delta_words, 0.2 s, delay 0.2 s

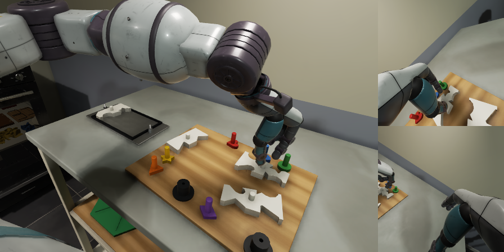R 387 131 99, 0 100 1, 60 0 80, 119, tips 21 -14 152, 30 130 154, 6 130 155. L 193 290 364, 0 100 1, -89 0 -46, 13, tips 21 -34 153, 23 -81 155, 8 -54 93. Camera 362, 1 51 86, 100 -3 0

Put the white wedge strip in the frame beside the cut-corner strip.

R right 0t500500500i500500500m500500500 L away 2 tipaway 0 open 1t500500500i500499500m500500500
